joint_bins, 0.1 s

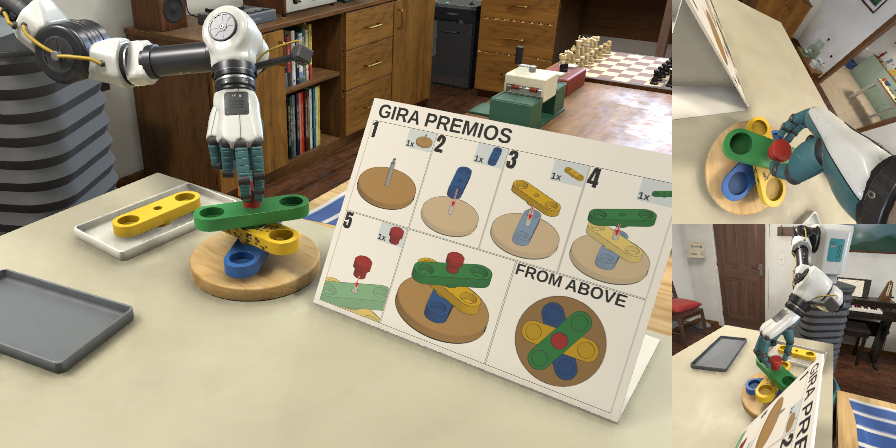R joints 49 7 50 -30 -85 70, 617 -396 138, 1 1 -100, 26 -97 0, 38, tips 15 20 125, 24 73 126, 6 73 125, -10 40 65, -21 39 59. Torso joints 378. Base. Camera 885 -1312 544, -14 89 -44, 99 15 0

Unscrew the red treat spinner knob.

129 128 126 127 127 131 89 128 128 128 128 125 128 128 125 128 128 128 128 128 128 128 128 128 128 128
